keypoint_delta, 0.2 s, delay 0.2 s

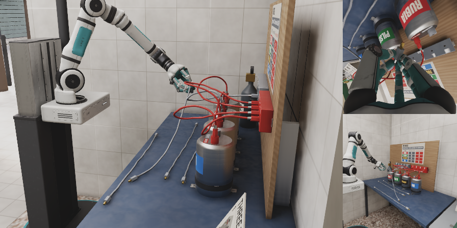R 102 358 1623, 68 57 -46, 55 -81 -19, 11, tips 0 -27 145, 9 -1 151, 0 2 148, -9 6 147, -20 -8 146. Base. Camera 635, 0 29 96, 100 0 0

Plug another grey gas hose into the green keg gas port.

R556524463503469461521439485t500521488i458512466m480469470r524473471l531512477 B500500500
